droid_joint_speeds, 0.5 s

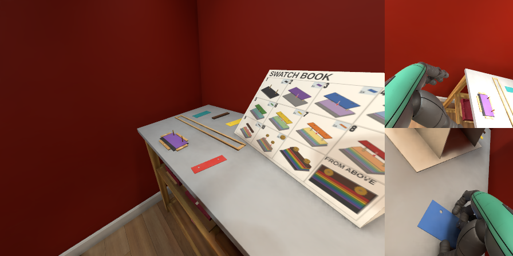R joints 116 72 -91 56 124 -78 -69, 595 -521 -3, 0 0 -100, 65 76 0, 31, tips 15 16 107, 16 80 108, 6 44 74, -10 41 66, -21 39 60. L joints 109 124 -16 134 111 -87 109, 339 349 333, 72 -40 -57, -43 -90 9, 96, tips 15 12 123, 21 -106 124, 4 -106 125, -13 -107 122, -28 -104 102. Torso joints 78. Base. Head 14 6. Camera 262 22 321, 86 23 -46, 22 -97 -9

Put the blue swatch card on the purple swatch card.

[0.08, -0.01, 0.05, -0.01, -0.06, -0.09, 0.06, 0.84, 0.001, 0.010, 0.001, 0.001, -0.008, 0.000, 0.000, -0.001, -0.010, 0.000, 0.000, -0.009, 0.001, 0.001, -0.009, 0.01, 0.00, -0.01, 0.00, 0.00, 0.00, 0.00, 0.00, 0.000, 0.000, 0.000, 0.000, 0.000, 0.000, 0.000, 0.000, 0.000, 0.000, 0.000, 0.000, 0.000, 0.000, 0.000, 0.000, 0.000, 0.000, 0.000, 0.00, 0.00]
